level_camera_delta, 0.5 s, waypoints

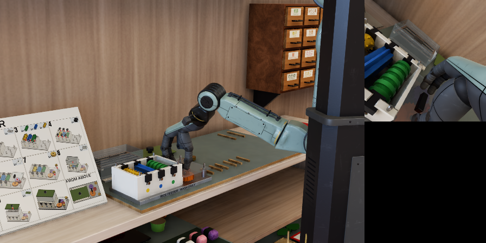R -9 504 1496, 1 100 2, -71 -1 71, 54, tips 20 20 149, 31 93 150, 8 93 150, -14 49 78. Base. Camera 579, 0 24 97, 100 -1 0

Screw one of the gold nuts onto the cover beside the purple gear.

R500481500500500500501t500500500i500500500m500500500r500500501 B500500500
